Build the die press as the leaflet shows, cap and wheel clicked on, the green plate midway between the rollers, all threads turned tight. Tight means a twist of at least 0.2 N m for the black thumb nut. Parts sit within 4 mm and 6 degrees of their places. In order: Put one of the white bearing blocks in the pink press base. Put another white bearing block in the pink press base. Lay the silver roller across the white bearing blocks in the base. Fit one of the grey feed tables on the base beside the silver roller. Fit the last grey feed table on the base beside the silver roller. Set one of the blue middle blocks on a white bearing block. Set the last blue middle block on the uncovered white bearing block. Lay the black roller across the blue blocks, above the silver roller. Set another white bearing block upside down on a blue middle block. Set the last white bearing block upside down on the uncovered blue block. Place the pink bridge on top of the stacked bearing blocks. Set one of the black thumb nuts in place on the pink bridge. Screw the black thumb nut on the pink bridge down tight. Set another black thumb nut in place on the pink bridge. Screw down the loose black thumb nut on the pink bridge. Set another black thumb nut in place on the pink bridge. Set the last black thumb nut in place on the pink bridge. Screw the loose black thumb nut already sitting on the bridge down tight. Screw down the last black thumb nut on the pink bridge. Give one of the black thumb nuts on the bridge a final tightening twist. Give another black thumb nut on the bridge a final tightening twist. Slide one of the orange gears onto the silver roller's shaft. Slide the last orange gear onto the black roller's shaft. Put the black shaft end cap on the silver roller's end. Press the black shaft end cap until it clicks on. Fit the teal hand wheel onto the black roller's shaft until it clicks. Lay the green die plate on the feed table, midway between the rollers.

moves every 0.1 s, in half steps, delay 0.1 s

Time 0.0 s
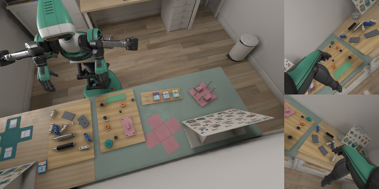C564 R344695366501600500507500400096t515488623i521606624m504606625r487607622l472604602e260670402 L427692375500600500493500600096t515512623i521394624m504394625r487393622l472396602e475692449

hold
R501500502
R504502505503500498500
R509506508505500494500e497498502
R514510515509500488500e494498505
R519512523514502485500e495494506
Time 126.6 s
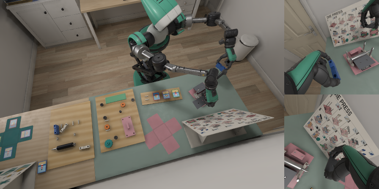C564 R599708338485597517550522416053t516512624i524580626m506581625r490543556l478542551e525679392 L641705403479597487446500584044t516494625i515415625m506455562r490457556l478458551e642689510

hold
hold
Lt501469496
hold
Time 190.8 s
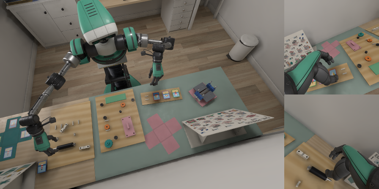C564 R361710266501600497525497403043t515518624i524576626m507575625r490540566l478539559e345692368 L508700372470595492475500597043t515483625i524424625m506424626r490460566l479461559e548705461

hold
hold
hold
hold
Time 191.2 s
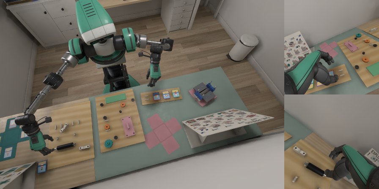C564 R358710266501600497524497403043t515518624i524576626m507575625r490540566l478539559e342692369 L506701370470595492476500597043t515483625i524424625m506424626r490460566l479461559e546705459

hold
hold
hold
R501514502
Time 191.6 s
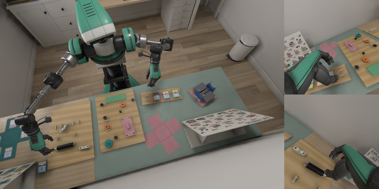C564 R357710266501600497524497403043t515518624i524576626m507575625r490540566l478539559e342692369 L505700370470595492476500597043t515483625i524424625m506424626r490460566l479461559e546705459

R501534502
R498560501
R497578502
R500580503
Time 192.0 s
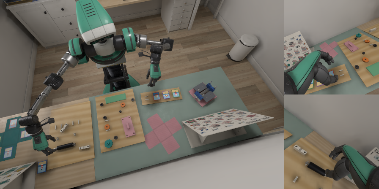C564 R357717267501600497524497403043t515518624i524576626m507575625r490540566l478539559e339697369 L505700370470595492476500597043t515483625i524424625m506424626r490460566l479461559e546705459

R500570503
R500548503
R500526503
R501510502
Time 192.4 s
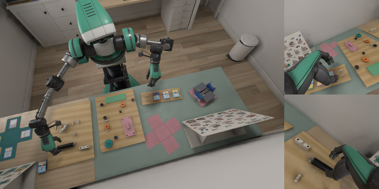C564 R357732267501600497524497403043t515518624i524576626m507575625r490540566l478539559e336706372 L505701370470595492476500597043t515483625i524424625m506424626r490460566l479461559e546705459

hold
R500500500
hold
hold
R500512500
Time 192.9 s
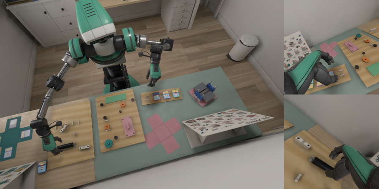C564 R357733267501600497524497403043t515518624i524576626m507575625r490540566l478539559e335706372 L505700370470595492476500597043t515483625i524424625m506424626r490460566l479461559e546705459

R500530500499500498500
R498546501
R497550500
R497540500
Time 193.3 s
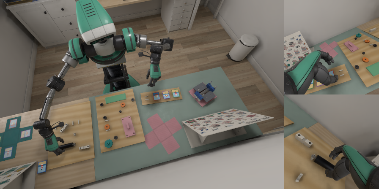C564 R357741267501600497524496403043t515518624i524576626m507575625r490540566l478539559e334709373 L505701370470595492476500597043t515483625i524424625m506424626r490460566l479461559e546705459

R500524500t500503500i500496500m500498500
R500512500t500505500i500494500m500495500
R500504500i500494500
Rt500504500i500494500m500495500
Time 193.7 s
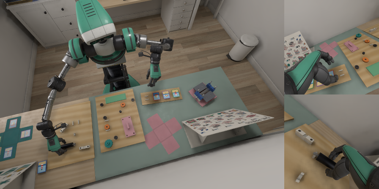C564 R357746267501600497524496403036t515521624i524571626m507572625r490540566l478539559e334712373 L505700370470595492476500597043t515483625i524424625m506424626r490460566l479461559e546705459

Rt500504500i500494500m500495500
Rt500504500i500494500m500495500
Rt500504500i500499499m500495500
Rt500500499i500497499m499500500
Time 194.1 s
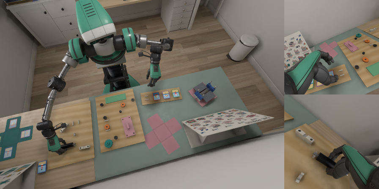C564 R357746267501600496524496403028t515524624i524567626m507567625r490540566l478539559e334712373 L505700370470595492476500597043t515483625i524424625m506424626r490460566l479461559e546705459

Rt501509498i499493498m500496498r500500499l501500499
Rt502519495i498488497m499492497r500500497l501501498
Rt502526492i498485496m500488495l501501497
Rr500500497
Ri498485496r500500497l500500498
Rl500500498 L499500498
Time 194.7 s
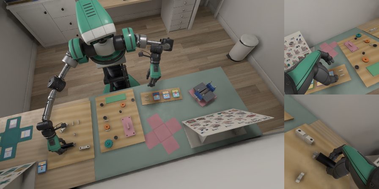C564 R357746267501600496524496403024t515526624i524565626m507566625r490540563l479540556e334712373 L505700370470595492476500597043t515483625i524424625m506424626r490460566l479461559e546705459

R500492500i498485495r500500497l500500498 L490502490
R500484500 L477506479
R501464502r500501497l500501498 L460514460
R505444504 L444520444
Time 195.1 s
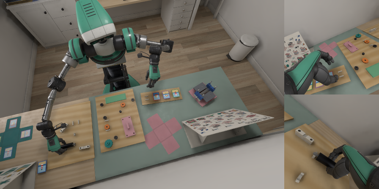C564 R357745267501600497524497403024t515526624i524565626m507566625r490540560l479540554e335712373 L503701368470595492476500597043t515483625i524424625m506424626r490460566l479461559e545707455

R520430507500502500500e500470497 L434522434
R541432512t503525492r500501498l500501498 L430524430
R567442520500502500500 L433524433
R588454525500502500500 L438522439500498500500
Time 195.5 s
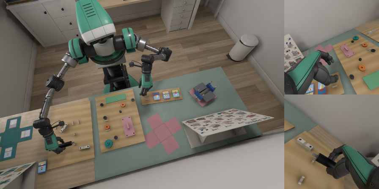C564 R361733268501600497523496403024t514526624i524565626m507566625r490541557l478541552e335707372 L490706354470595493476500597043t515482625i524424625m506424626r490460566l479461559e539712437

R597458527500502500500t504525492r499501499 L454516455
R599460529500504500500 L471510471499500498500
R601460529500504500500 L487506490
R601458529500504500500 L497500500
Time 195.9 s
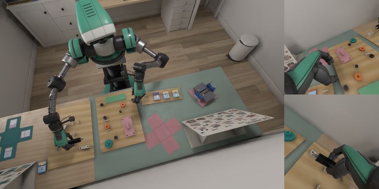C564 R378726272501600497521496402024t514526624i524565626m507566625r490542556l478542551e339706370 L480709344470595493475499597043t515482625i524424625m506424626r490460566l479461559e532713425

R601460529e545482487 L501498502
R600460528500502500500e550480488
R599460529500504500500e555476487
R599460529e560474488
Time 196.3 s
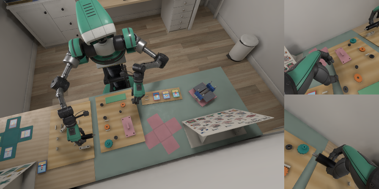C564 R403718279501600496518496402024t515526624i524565626m507566625r490542556l478542551e349703367 L479710343470595493475500597043t515483625i524424625m506424626r490460566l479461559e532713425

R595462527502504499500e562474494
R588464525e562474496
R564472520500502500500
R542480513
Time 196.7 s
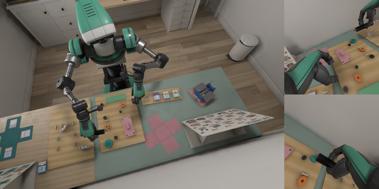C564 R421711284501600497515497401024t515526624i524565626m507566625r490542556l478542551e363697365 L479710343470595493475500597043t515483625i524424625m506424626r490460566l479461559e532713425

R518486507
hold
R498494501
hold
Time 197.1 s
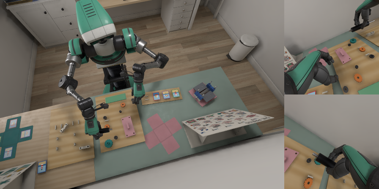C564 R429709286501600497515497401024t515526624i524565626m507566625r490542556l478542551e367695365 L479710343470595493476500597043t515483625i524424625m506424626r490460566l479461559e532713424

hold
hold
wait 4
R498494504 L501498504
hold
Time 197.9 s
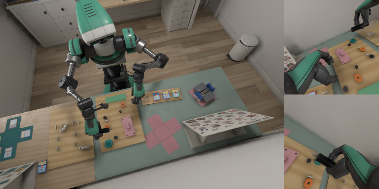C564 R429709286501600497515497401024t515526624i524565626m507566625r490542556l478542551e367695364 L479710343470595493476500597043t515482625i524424625m506424626r490460566l479461559e532713424

Rt505525491r500501500
hold
hold
B500502501
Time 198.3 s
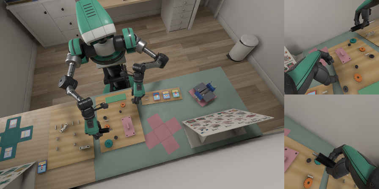C564 R429709286501600497515497401024t516526624i524565626m507565625r490543556l478542551e367696364 L480710343470595493476500597043t515483625i524424625m506424626r490460566l479461559e532713425

B500508505
B500517510
B501526515
R512492506498500501500t503525492 B501535520
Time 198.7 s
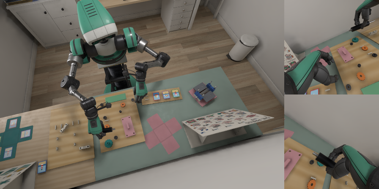C564 R436709287502600497517497401024t516526624i524565626m507565625r490543556l478542551e372696365 L486710345471595492474500596043t515483625i524424625m506424626r490460566l479461559e536713427

B500543525
B500549528
B500554531
B500559535
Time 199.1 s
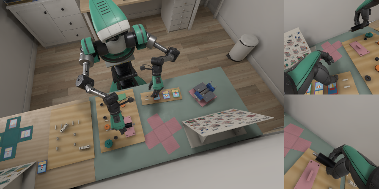C564 R470709294502600497524497403024t516526624i524565626m507565625r490543556l478542551e397696366 L514710356471595490466500594043t515483625i524424625m506424626r490460566l479461559e556713440

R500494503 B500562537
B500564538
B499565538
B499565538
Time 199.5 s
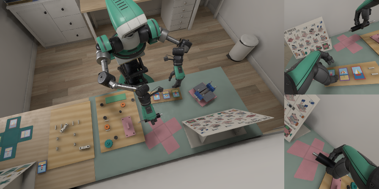C564 R515709309502600497535497406024t516526624i524565626m507565625r490543556l478542551e433696372 L553710375472595487456500590043t515482625i524424625m506424626r490460566l479461559e583713463

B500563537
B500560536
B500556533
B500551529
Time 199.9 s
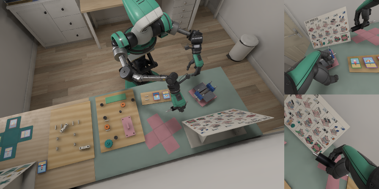C564 R558709328502600497545497411024t516526624i524565626m507565625r490543556l478542551e470696382 L588710398474595484446500584043t515482625i524424625m506424626r490460566l479461559e609713489

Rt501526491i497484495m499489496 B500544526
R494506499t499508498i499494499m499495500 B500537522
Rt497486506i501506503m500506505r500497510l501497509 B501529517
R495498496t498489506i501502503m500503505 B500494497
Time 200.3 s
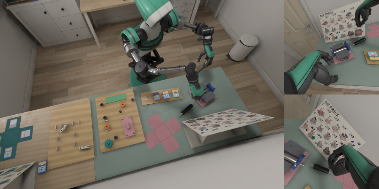C564 R586708345502600497552496414000t517545619i523554623m506554621r490543556l478542551e496695392 L611710417475595481440500580043t515483625i524424625m506424626r490460566l479461559e626713510

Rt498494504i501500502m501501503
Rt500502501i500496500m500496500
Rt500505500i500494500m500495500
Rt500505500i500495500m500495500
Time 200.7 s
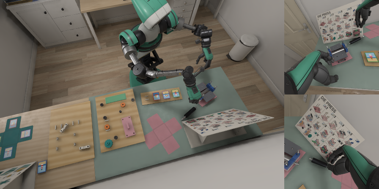C564 R577709338503600498550497413002t515538624i524555626m506555625r490540566l479539560e494695391 L603710410476596483442499581043t515483625i524424625m506424626r490460566l479461559e625714508

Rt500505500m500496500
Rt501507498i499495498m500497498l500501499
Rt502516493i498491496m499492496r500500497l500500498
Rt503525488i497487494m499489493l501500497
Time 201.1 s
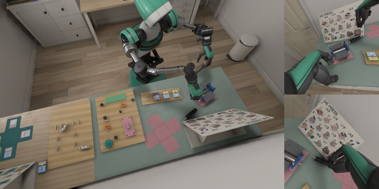C564 R581708342502600497551496414000t515542624i524550626m506551625r490540566l479539559e494695392 L607710414475595482441500581043t515483625i524424625m506424626r490460566l479461559e625713509

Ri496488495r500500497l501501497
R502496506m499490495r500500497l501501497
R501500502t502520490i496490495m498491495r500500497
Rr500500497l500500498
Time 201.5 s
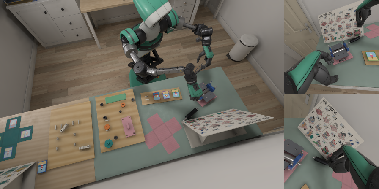C564 R581708342502600497551496414000t514546623i522551626m505549624r490540562l479540556e494695391 L607710414475595482441500581043t515483625i524424625m506424626r490460566l479461559e625713508

Rt503519490m501493496r500501497l500500498
Rt503514492i497492496l500500498
R499498498t502508495i497495498
R496500481500498500500t501496500i499503500m502505501r500500501l500500501
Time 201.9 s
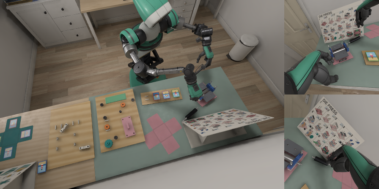C564 R580708341502600497551496414000t515557617i525545623m504543621r490541559l479540553e494695391 L607710413475595482441500581043t515483625i524424625m506424626r490460566l479461559e625713509

R489504456500494500500t499476506i501516503m501518504r500499504l500500503
R482506429500488500500t499463507i502527503m501527505l500499503
R479506411498486501500t497461507i503524503l500500502
R481506420498488501500i503519502m501521504r500500502l500500502
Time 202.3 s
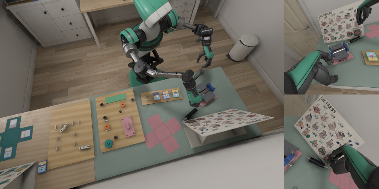C564 R578709330502600498556497417008t515539622i526563626m505560624r490540562l478539556e495694392 L607710413475595482441500581043t515483625i524424625m506424626r490460566l479461559e625713509

R487504442497492500500i499508500m501510501r500500502
R493500470t500497500m501505500r500500502l501500502
R497498490t501500500i498501499r500500502
Rt501501501l500500502
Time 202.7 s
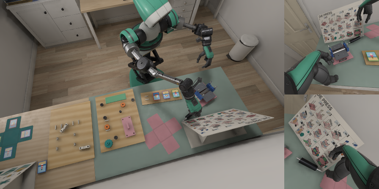C564 R575710319502600497560497420042t513518623i526576626m506575625r490540564l479539558e501688395 L607710413475595482441500581043t515483625i524424625m506424626r490460566l479461559e625713509

R500498500500500500500i499499500r500500501l500500501
Ri499500500
Rt501501500m500499500
Rt501501500
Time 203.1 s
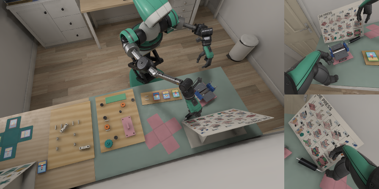C564 R576710319502600497560497420041t514519624i524575626m506575625r490540566l478539559e501688395 L607710413475595482441500581043t515483625i524424625m506424626r490460566l479461559e625713509

Ri499500500
B499501500
B499507504
B499516510
B499520513
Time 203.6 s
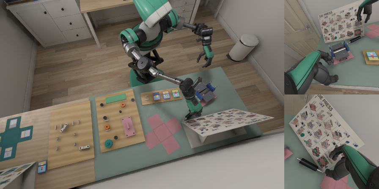C564 R577710321502600497560496420040t515519624i523575626m506574625r490540566l478539559e502688396 L608710415476595482440500580043t515483625i524424625m506424626r490460566l479461559e625713510

B500514509
L501500502
hold
hold
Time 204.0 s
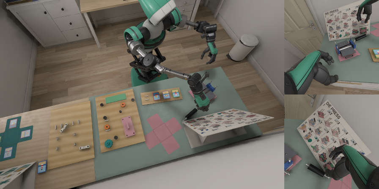C564 R588710328501600497563496422040t515519624i523575626m506574625r490540566l478539559e510688400 L616710422475595481439500579043t515483625i524424625m506424626r490460566l479461559e630713517

hold
hold
hold
hold
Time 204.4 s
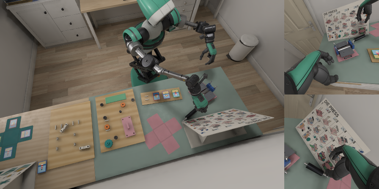C564 R586710326502600497562496422040t515519624i523575626m506574625r490540566l478539559e509688399 L614710420476595481439500579043t515483625i524424625m506424626r490460566l479461559e630713516

hold
hold
R501516502
R501538502
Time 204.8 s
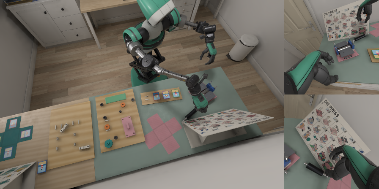C564 R586710326502600497562496422040t515519624i523575626m506574625r490540566l478539559e509688399 L614710420476595481439500579043t515483625i524424625m506424626r490460566l479461559e630713516

R500568500
R500586500
R498590501
R498578501
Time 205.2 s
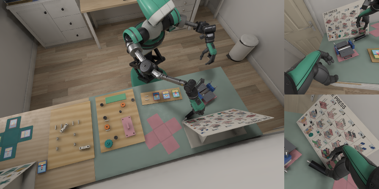C564 R586726326502600497562496422040t515519624i523575626m506574625r490540566l478539559e505698397 L614710420476595481439500579043t515483625i524424625m506424626r490460566l479461559e630713516

R501554502
R500530500
R498512501
hold
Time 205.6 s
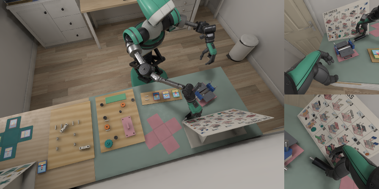C564 R586736326502600497562496422040t515519624i523575626m506574625r490540566l478539559e503705396 L614710421476595481439500579043t515483625i524424625m506424626r490460566l479461559e630713516

hold
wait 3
R501500502
R503500500
hold
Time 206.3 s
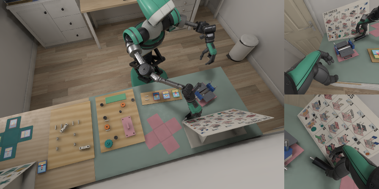C564 R586736326502600497562496422040t515519624i523575626m506574625r490540566l478539559e503705396 L614710421476595481439500579043t515483625i524424625m506424626r490460566l479461559e630713516

hold
hold
R499512498
R499528498500498500500
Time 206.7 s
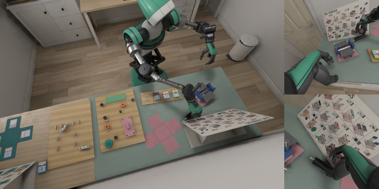C564 R586737326502600497562496422040t515519624i523575626m506574625r490540566l478539559e503705396 L614710421476595481439500579043t515483625i524424625m506424626r490460566l479461559e630713516

R499544498
R499550498
R499538498
R498522501t500502500i500496500m500497500
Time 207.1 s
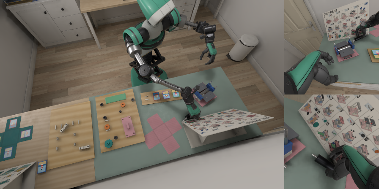C564 R586746325502600497563497422040t515519624i523575626m506574625r490540566l478539559e503709396 L614710421476595481439500579043t515483625i524424625m506424626r490460566l479461559e630713516

R500510500t500504500i500494500m500495500
R500506500t500504500i500494500
Rt500504500i500494500m500495500
Rt500504500i500494500m500495500
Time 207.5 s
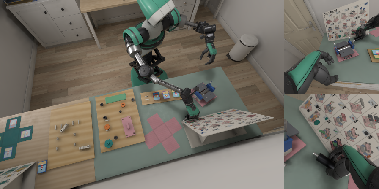C564 R586748325502600497563496422031t515523624i523569626m506569625r490540566l478539559e503710397 L614710421476595481439500579043t515483625i524424625m506424626r490460566l479461559e630713516

Rt500504500i500494500m500495500
Rt500499500i500499499m500495500
Rt501510498i499493498m500495498r500501499
Rt502522494i498488496m500491496r500500497l500500498
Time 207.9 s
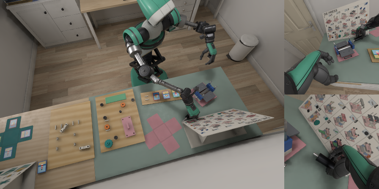C564 R586748325502600497563496422027t515523625i524566626m506565626r490540566l478539559e503710397 L614710421476595481439500579043t515483625i524424625m506424626r490460566l479461559e630713516

Rt503532489i498484495m500487494l501500497
Rr500500497
Rt503531489i498483495m499486494r500500497l501501498
Rr500500497l501500498
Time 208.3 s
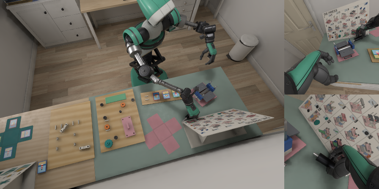C564 R586748325502600497563496422024t515526624i524565625m507565625r490540562l479539556e503710397 L614710421476595481439500579043t515483625i524424625m506424626r490460566l479461559e630713516

Rr500500497l500500498 L497502500
R498492501 L486516491
R498484501r500501497l500500498 L473532480
R500466500 L458552467
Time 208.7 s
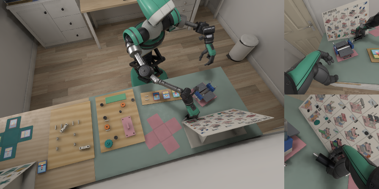C564 R586748325502600497563497422024t515526624i524564626m506565625r490540559l479540554e503710397 L612712419476595481439500579043t515483625i524424625m506424626r490460566l479461559e629714516

R501446502l500501498 L446566460
R506424511 L449560465
R510414517r499501499l500501499e507458500 L465542476
R519406529500502500500e511454504 L482520489
